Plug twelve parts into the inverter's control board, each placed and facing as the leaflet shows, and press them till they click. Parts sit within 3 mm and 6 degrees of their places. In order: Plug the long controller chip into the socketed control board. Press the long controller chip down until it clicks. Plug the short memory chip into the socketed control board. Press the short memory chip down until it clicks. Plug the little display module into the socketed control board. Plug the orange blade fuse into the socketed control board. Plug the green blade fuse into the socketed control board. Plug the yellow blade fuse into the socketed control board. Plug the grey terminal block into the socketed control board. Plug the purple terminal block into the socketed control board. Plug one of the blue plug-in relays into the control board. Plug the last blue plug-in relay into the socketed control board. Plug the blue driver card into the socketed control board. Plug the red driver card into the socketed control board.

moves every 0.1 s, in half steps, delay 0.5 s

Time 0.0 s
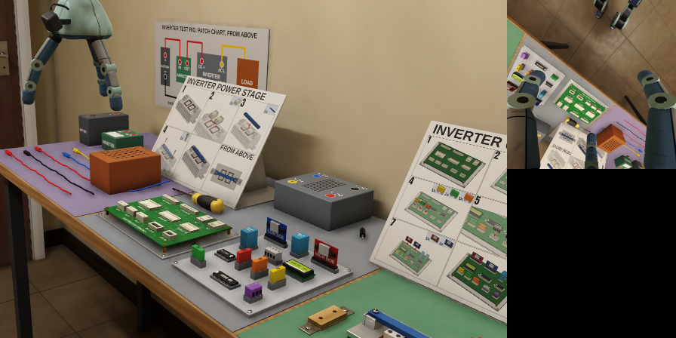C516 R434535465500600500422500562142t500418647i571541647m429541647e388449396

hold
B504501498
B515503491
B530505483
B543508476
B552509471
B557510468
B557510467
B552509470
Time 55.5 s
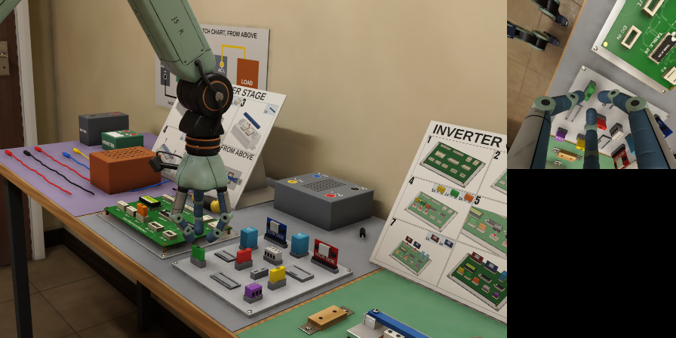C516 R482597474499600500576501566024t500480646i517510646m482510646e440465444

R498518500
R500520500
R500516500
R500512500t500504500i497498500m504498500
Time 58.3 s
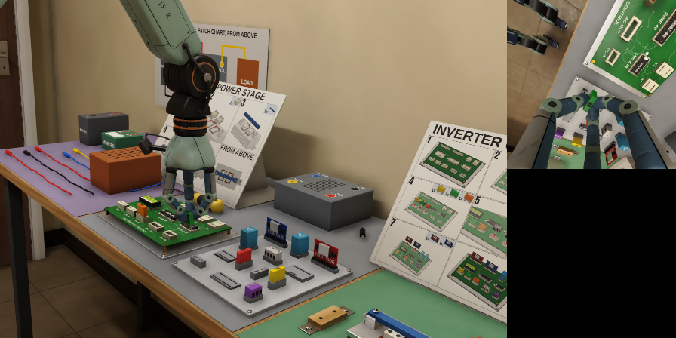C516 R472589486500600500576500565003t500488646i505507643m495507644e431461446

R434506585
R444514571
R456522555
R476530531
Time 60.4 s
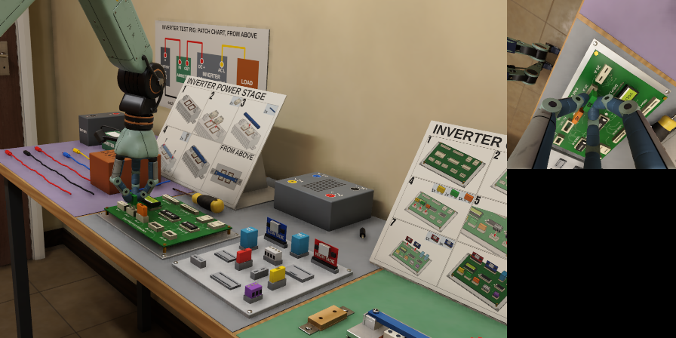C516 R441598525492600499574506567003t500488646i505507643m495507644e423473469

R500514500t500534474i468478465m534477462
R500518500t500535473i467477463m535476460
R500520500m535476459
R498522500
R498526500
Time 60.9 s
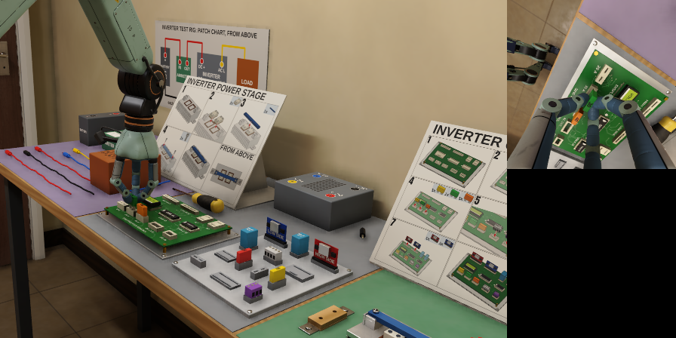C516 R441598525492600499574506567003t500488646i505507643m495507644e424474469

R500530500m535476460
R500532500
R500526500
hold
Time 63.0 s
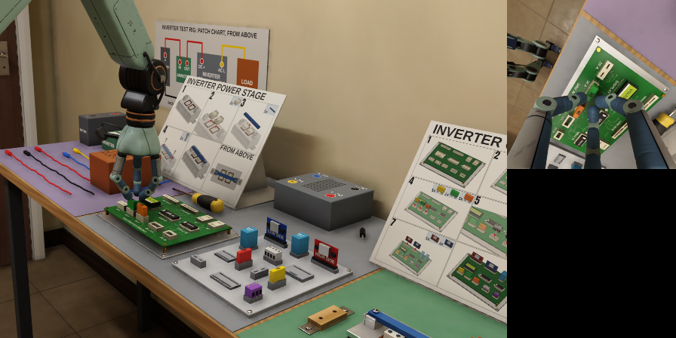C516 R445594521493600500569505572017t500481645i511510644m487510645e425469463

R591500415501436496500i501500500
R591502415501434496500
R592502415502434499500
R592500415500436498500
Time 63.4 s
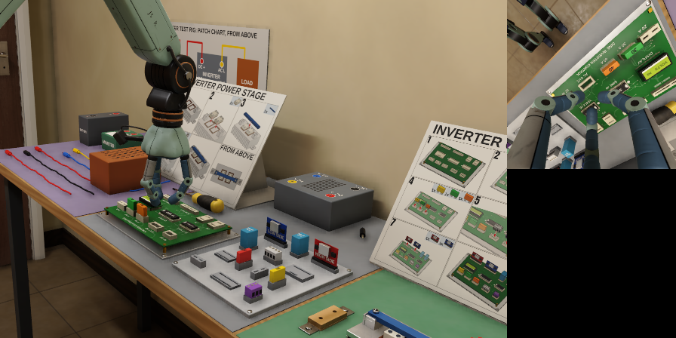C516 R464592503494600500539502592023t500480647i517510646m483510646e433466454

R591500415501440496500
R585502420501446496500
R582504423501454496500
R571508435501464496500
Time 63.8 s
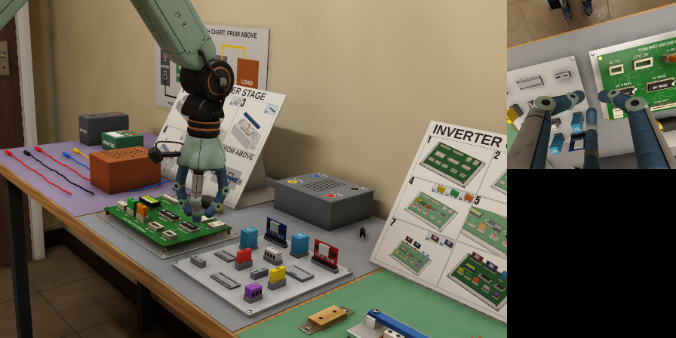C516 R484592484496600500491500600024t500480647i518510647m482510647e441467446

R556516448499474498500
R535524467499484498500
R518526484499490498500
R508518494
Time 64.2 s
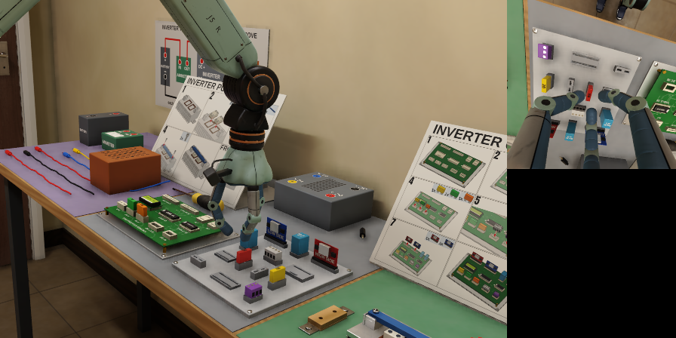C516 R504592466498600500450499586025t500480647i518510647m482510647e450470438

hold
hold
hold
R502506500
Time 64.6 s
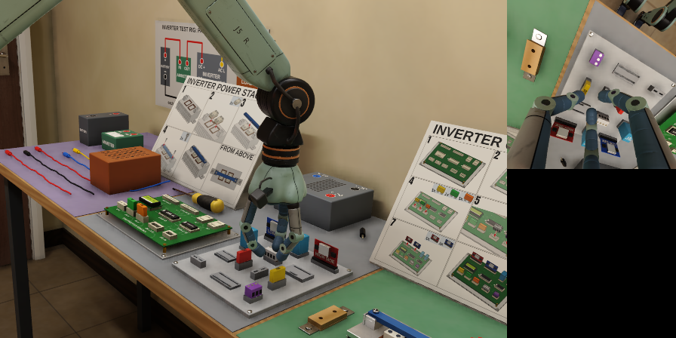C516 R515596456499600500435499576025t500480647i518510647m482510647e456475435

R502514500
R500518500
R500518500
R500516500
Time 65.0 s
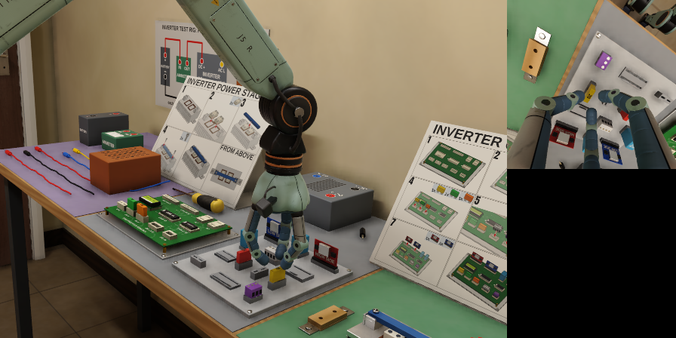C516 R515597456500600500435500576025t500480647i518510647m482510647e456475435

R500512500t500505500i496498500m505497500
R500510500
Rt500505500i496498500
R500502500t500505500i496497500m505497500
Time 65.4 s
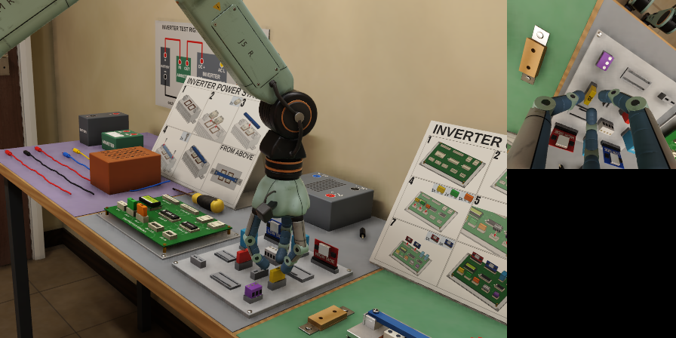C516 R516600456500600500435500576025t500480647i518510647m482510647e458477436

Rt500505500i496497500m505497500
Rt500500499i495497500m501499500
R500500500502500500500t500499499i495497499
Ri494496499
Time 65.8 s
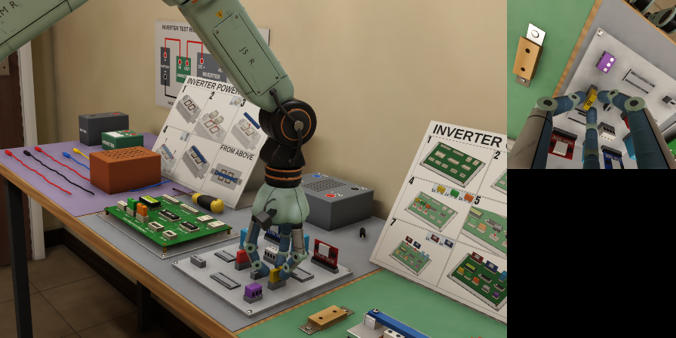C516 R516603456500600500435500576017t500484647i515509647m486508647e459478436

Rt500506498i494496497m507495496
Rt500517492i484490489m520488488
Rt500526486i475484479m529483478
Rt500527483i474482476m527482477
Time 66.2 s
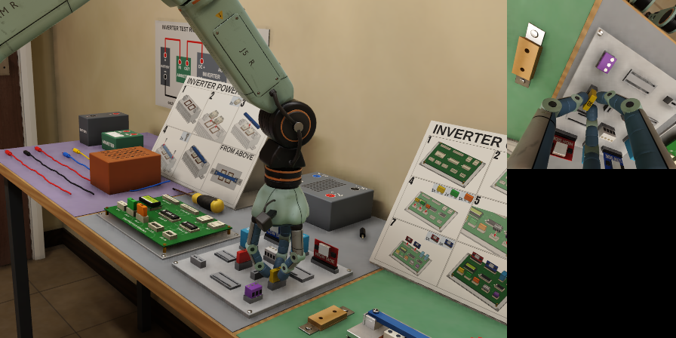C516 R516603456500600500435500576012t500485647i512507647m489507648e459478436

Ri474483476m526482476
R500498500
R500480500t500525484
R497458503500502500500
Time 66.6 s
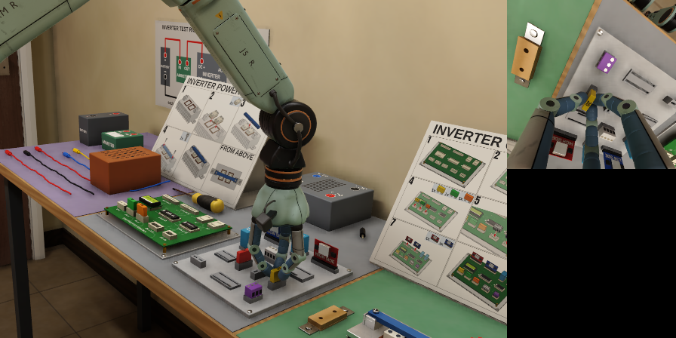C516 R516603456500600500435499576004t500486646i506506645m494505645e459478436

R482442516500510500500
R463436534500520500500
R438452559498532500500
R420476577498540500500
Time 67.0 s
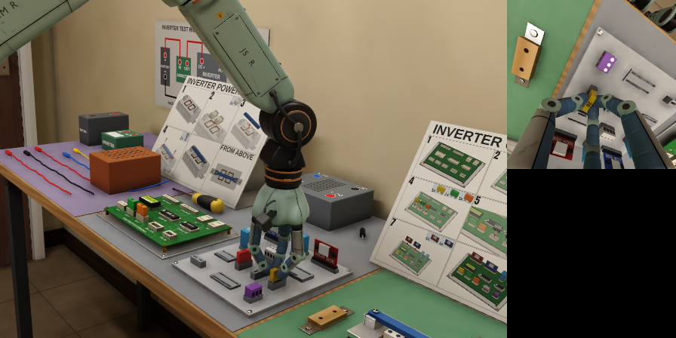C516 R516602456500600500435499576003t500487646i506506645m496506644e458477436

R411492586500546500500
R407498589501552502500
R407500589501556502500
R409500587500558500500
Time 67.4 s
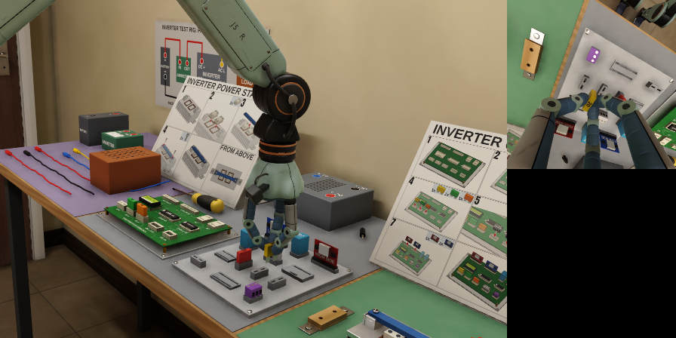C516 R510590461500600500444500583003t500487646i506506645m496506644e448468437

R411500588500560500500
R409500587501560502500
R409500589501560502500
R409500589502560500500
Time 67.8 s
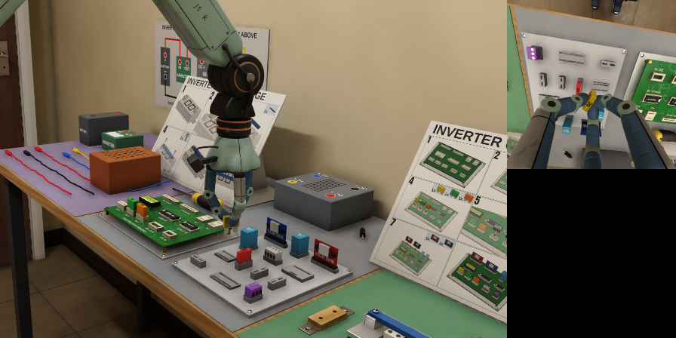C516 R490588480500600500477500597003t500487646i506506645m496506644e438464445

R409502587502556500500
R409502587502552500500
R412502584500548502500
R418504577500540502500
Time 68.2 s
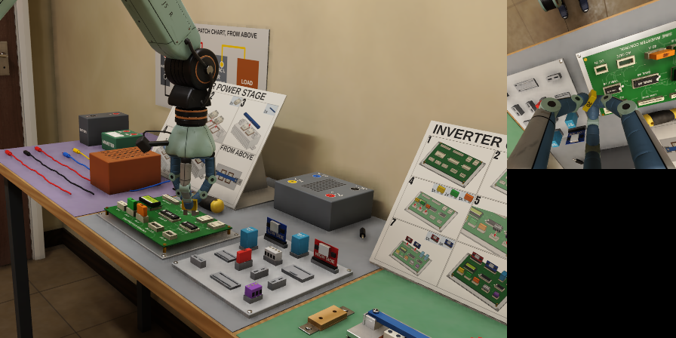C516 R469588499500600500522500598003t500487646i506506645m496506644e430464453

R431512566502530500500
R446522553502522500500
R470530530502514500500
R489532512502506500500
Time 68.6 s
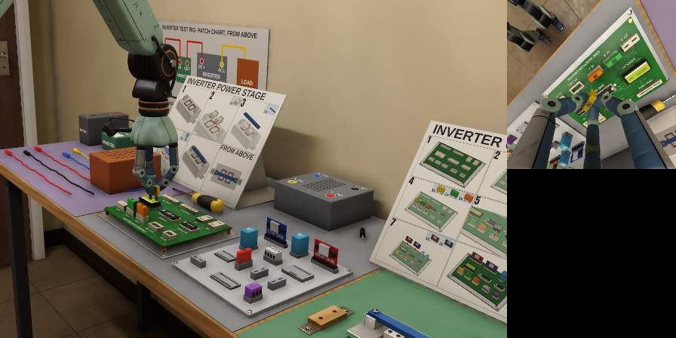C516 R449588519501600500559500581003t500487646i506506645m496506644e422467462

R497520503
R500506500
hold
hold
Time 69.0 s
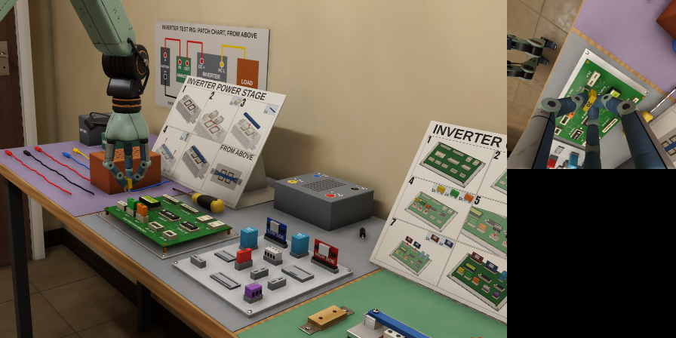C516 R435592532501600500575500567003t500487646i506506645m496506644e417472470

R502504500496502507500
R502508500493504513500
R502510500494504509500
R500508500
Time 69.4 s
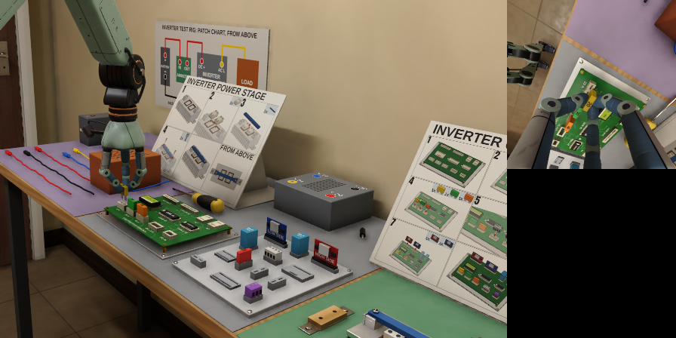C516 R434595533500600500576500566003t500487646i506506645m496506644e418473471

R500508500
R500506500
R500506500
R500508500
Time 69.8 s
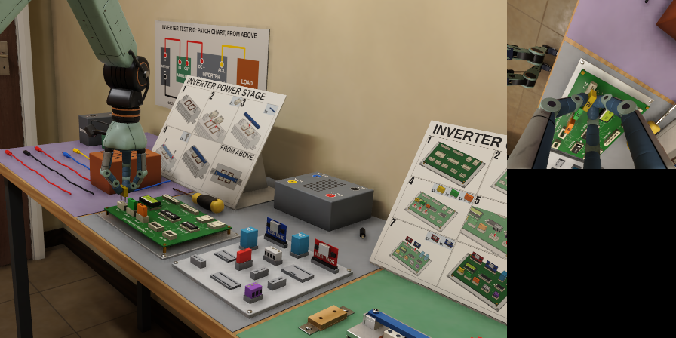C516 R434596533495600497577506564003t500487646i506506645m496506644e419476473

Rm525482477
hold
hold
R500510500t500533476i466478463m533478463
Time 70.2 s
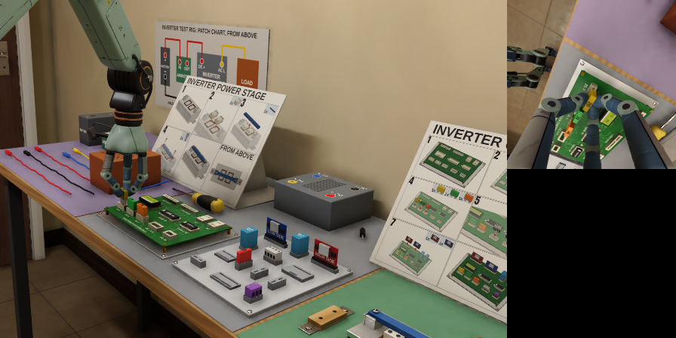C516 R434598533494600496577507564003t500487646i506506645m496506644e420477473

R500516500t500535474i464477459m535477460
R500520500t500535473i464477458m535476459
R500520500
R499524498t500534474
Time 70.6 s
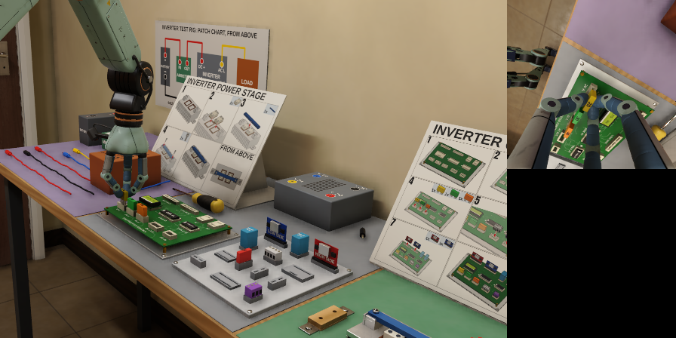C516 R434598533494600497577507564003t500487646i506506645m496506644e420477474

R500528500
R500532500
R500534500
R500528500
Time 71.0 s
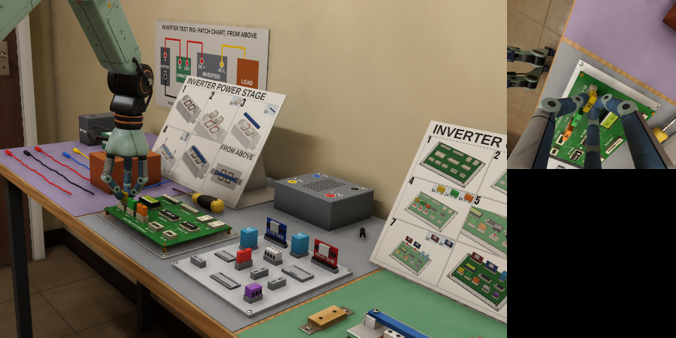C516 R434600533494600497577506564002t500488645i505506644m496506644e420478474

hold
hold
R500514500t500519489i479486483m521486483
R500504500t500501500i499500500m501500500
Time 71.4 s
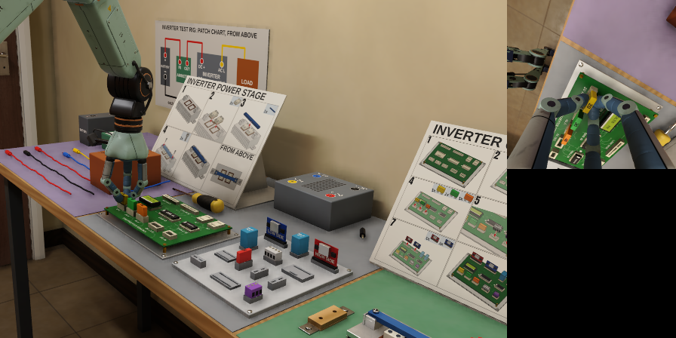C516 R434601533494600497577506564002t500488645i505506644m496506644e420479475

R500502500t500498500i501501500m499501500
Rt500497500i503502500m497502500
Rt500498499
hold
R502496500
